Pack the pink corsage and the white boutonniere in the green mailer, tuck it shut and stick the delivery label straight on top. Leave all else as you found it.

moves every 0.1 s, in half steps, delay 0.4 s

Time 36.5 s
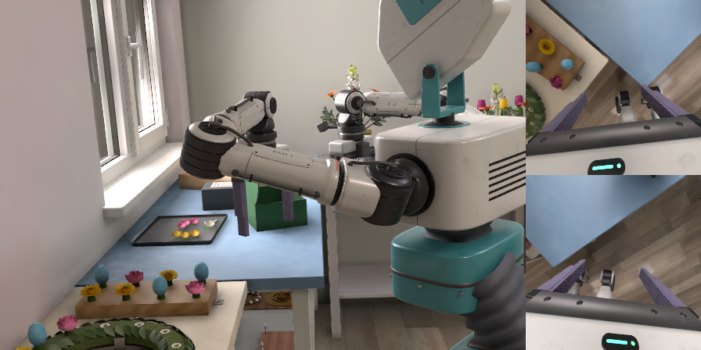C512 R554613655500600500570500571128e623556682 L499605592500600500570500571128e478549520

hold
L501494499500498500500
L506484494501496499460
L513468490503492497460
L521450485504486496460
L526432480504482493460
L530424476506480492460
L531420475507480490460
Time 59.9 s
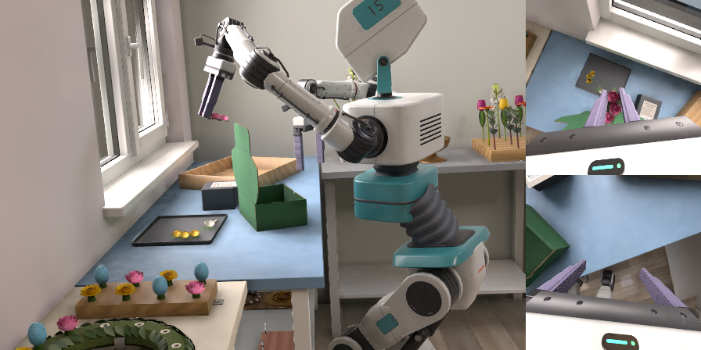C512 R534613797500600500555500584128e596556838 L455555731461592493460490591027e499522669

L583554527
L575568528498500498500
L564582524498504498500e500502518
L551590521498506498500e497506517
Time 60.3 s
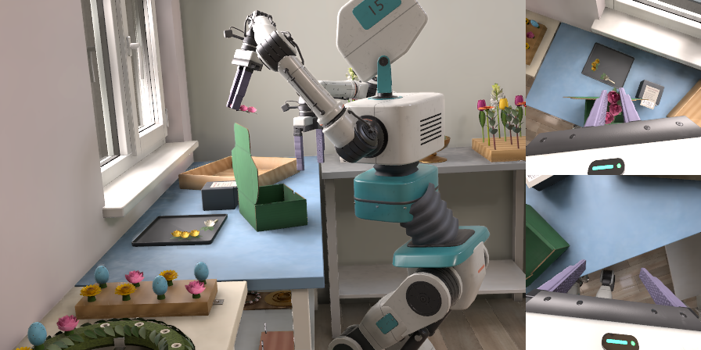C512 R534613797500600500555500584128e596556838 L477554736462592488458495590027e510511671

L539594513498508500500e491510516
L532598506498510500500e485514515
L522602498498510500500e472524516
L511602492496512503500e468530514
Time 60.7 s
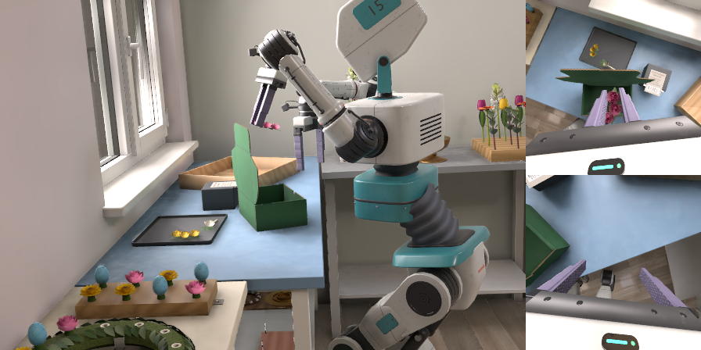C512 R534613797500600500555500584128e596556838 L492570742462591486459497591027e511511675

L503596485496512503500e474528511
L498586480496510503500e479524508
L495564483496508503500e485516505
L496538489498506500500
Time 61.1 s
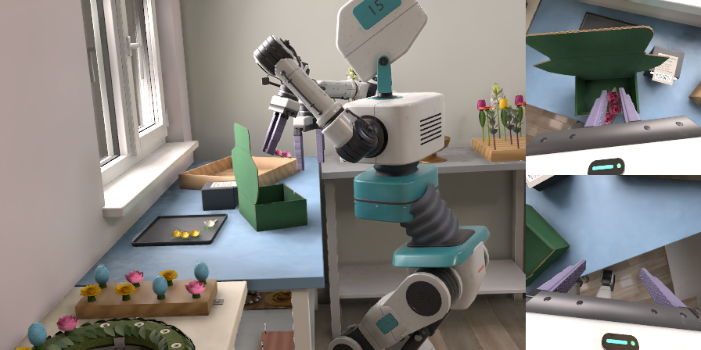C512 R534613797500600500555500584128e596555838 L498592742459590487466498594027e508514680

L499516494
hold
hold
hold
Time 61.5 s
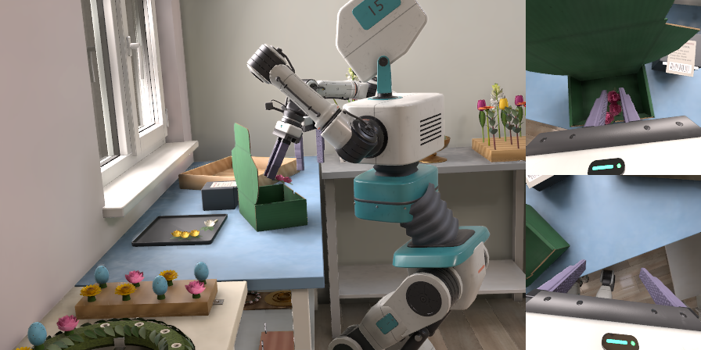C512 R534613797500600500555500584128e596556838 L498609739456589488473500596027e503519682

L498496502501500496500
L498492502502500491500
L498490500505500485500
L498492498506500480500
L496496499506500476500
